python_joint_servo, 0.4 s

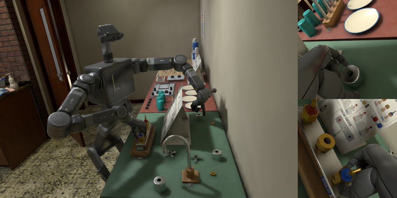R joints 59 63 -90 139 45 -48 25, 274 -120 107, 0 0 -100, 51 86 0, 20, tips 15 24 124, 14 72 126, 6 45 64, -10 42 56, -22 42 51. L joints 90 36 -126 73 -84 93 10, 440 383 64, 9 17 -98, 88 -47 0, 40, tips 15 -9 124, 15 -85 125, 6 -44 74, -10 -40 66, -21 -39 60. Torso joints 373. Base. Camera 979 -911 747, -57 74 -36, 81 57 -11
right.servo_j([1.033, 1.106, -1.567, 2.428, 0.791, -0.835, 0.428])
right.gripper.move(0.020)
right.move_thumb(0.015, 0.024, 0.124)
right.move_index(0.014, 0.072, 0.126)
right.move_middle(0.006, 0.045, 0.064)
right.move_ring(-0.010, 0.042, 0.056)
right.move_little(-0.022, 0.042, 0.051)
left.servo_j([1.569, 0.637, -2.205, 1.266, -1.468, 1.627, 0.177])
left.gripper.move(0.040)
left.move_thumb(0.015, -0.009, 0.124)
left.move_index(0.015, -0.085, 0.125)
left.move_middle(0.006, -0.044, 0.074)
left.move_ring(-0.010, -0.040, 0.066)
left.move_little(-0.021, -0.039, 0.060)
torso.move(0.373)
base.move(0.000, 0.000, 0.000)

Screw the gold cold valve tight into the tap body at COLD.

right.servo_j([1.291, 1.072, -1.782, 2.303, 1.284, -0.696, -0.211])
right.gripper.move(0.030)
right.move_thumb(0.014, 0.016, 0.124)
right.move_index(0.014, 0.079, 0.126)
right.move_middle(0.006, 0.044, 0.068)
right.move_ring(-0.010, 0.041, 0.059)
right.move_little(-0.021, 0.040, 0.053)
left.servo_j([1.569, 0.636, -2.205, 1.265, -1.468, 1.627, 0.177])
left.move_middle(0.006, -0.043, 0.073)
